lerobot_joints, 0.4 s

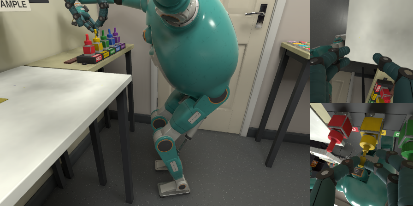R joints 110 78 -78 91 -33 93 -34, 439 -187 942, -53 54 -66, -43 -84 -34, 16, tips 0 -10 144, 12 34 147, -12 12 146. L joints 133 95 -71 129 -57 100 57, 355 249 1015, 0 0 -100, 98 -17 0, 42, tips 0 30 146, 12 -29 147, -12 -29 146. Torso joints 365. Base. Camera 217 886 1056, -9 -88 -46, -100 10 1
{"right_j1.pos": 110.1, "right_j2.pos": 78.1, "right_j3.pos": -78.3, "right_j4.pos": 90.8, "right_j5.pos": -33.0, "right_j6.pos": 92.8, "right_j7.pos": -33.9, "right_grip.pos": 13, "right_thumb_x.pos": 0.0, "right_thumb_y.pos": -10.5, "right_thumb_z.pos": 144.3, "right_index_x.pos": 11.5, "right_index_y.pos": 34.2, "right_index_z.pos": 147.4, "right_middle_x.pos": -11.5, "right_middle_y.pos": 11.7, "right_middle_z.pos": 145.9, "left_j1.pos": 133.3, "left_j2.pos": 95.4, "left_j3.pos": -71.1, "left_j4.pos": 129.2, "left_j5.pos": -57.2, "left_j6.pos": 99.9, "left_j7.pos": 57.1, "left_grip.pos": 34, "left_thumb_x.pos": 0.0, "left_thumb_y.pos": 30.3, "left_thumb_z.pos": 145.9, "left_index_x.pos": 11.5, "left_index_y.pos": -28.8, "left_index_z.pos": 146.7, "left_middle_x.pos": -11.5, "left_middle_y.pos": -29.4, "left_middle_z.pos": 146.4, "t1.pos": 364.9, "forward.pos": 0.0, "left.pos": 0.0, "turn_left.pos": 0.0}

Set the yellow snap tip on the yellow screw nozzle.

{"right_j1.pos": 109.7, "right_j2.pos": 78.1, "right_j3.pos": -78.3, "right_j4.pos": 90.8, "right_j5.pos": -33.2, "right_j6.pos": 92.5, "right_j7.pos": -34.3, "right_grip.pos": 10, "right_thumb_x.pos": 0.0, "right_thumb_y.pos": -9.2, "right_thumb_z.pos": 143.7, "right_index_x.pos": 11.5, "right_index_y.pos": 34.6, "right_index_z.pos": 147.4, "right_middle_x.pos": -11.5, "right_middle_y.pos": 9.3, "right_middle_z.pos": 144.6, "left_j1.pos": 133.3, "left_j2.pos": 95.3, "left_j3.pos": -71.1, "left_j4.pos": 129.2, "left_j5.pos": -57.1, "left_j6.pos": 99.9, "left_j7.pos": 57.2, "left_grip.pos": 34, "left_thumb_x.pos": 0.0, "left_thumb_y.pos": 30.4, "left_thumb_z.pos": 145.9, "left_index_x.pos": 11.5, "left_index_y.pos": -29.5, "left_index_z.pos": 146.7, "left_middle_x.pos": -11.5, "left_middle_y.pos": -29.5, "left_middle_z.pos": 146.3, "t1.pos": 364.9, "forward.pos": 0.1, "left.pos": -0.1, "turn_left.pos": 0.0}
